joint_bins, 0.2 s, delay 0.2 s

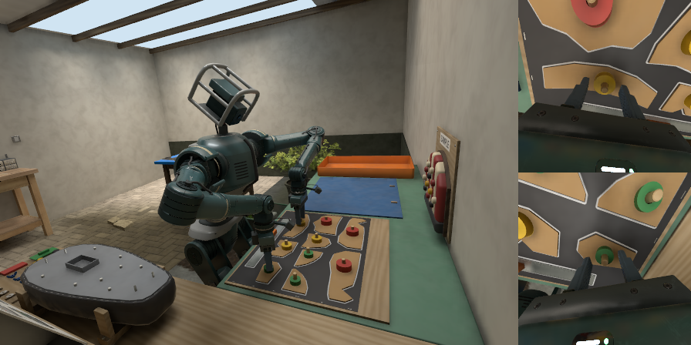R joints 96 60 -122 139 -109 70 -129, 283 -216 45, 1 0 -100, 51 -86 0, 48. L joints 97 38 -121 134 74 -67 98, 289 134 44, 1 0 -100, 1 -100 0, 54. Torso joints 397. Base. Camera 637 -907 559, -44 86 -25, 90 43 -10

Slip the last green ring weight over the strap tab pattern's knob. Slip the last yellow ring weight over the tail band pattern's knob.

146 141 138 125 156 141 115 111 149 156 132 133 152 118 99 126 126 128 128 128
